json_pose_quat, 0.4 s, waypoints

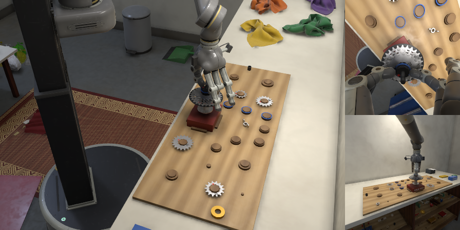R 435 -261 151, 0 -1 -100, 27 -96 1, 31, tips 0 -28 158, 30 108 169, 0 26 161, -30 109 169. Base. Camera 22 -1267 924, 21 74 -64, 96 -28 -1
{"arm": {"position": [0.435, -0.261, 0.151], "rotation": [0.003, 0.991, 0.136, -0.002], "gripper": 0.031, "thumb": [0.000, -0.028, 0.158], "index": [0.030, 0.108, 0.169], "middle": [0.000, 0.026, 0.161], "ring": [-0.030, 0.109, 0.169]}, "base": [0.000, 0.000, 0.000]}

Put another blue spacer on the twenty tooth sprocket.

{"arm": {"position": [0.435, -0.261, 0.139], "rotation": [-0.002, 0.991, 0.136, 0.000], "gripper": 0.016, "thumb": [0.000, -0.025, 0.157], "middle": [0.000, 0.021, 0.159], "ring": [-0.030, 0.110, 0.169]}}
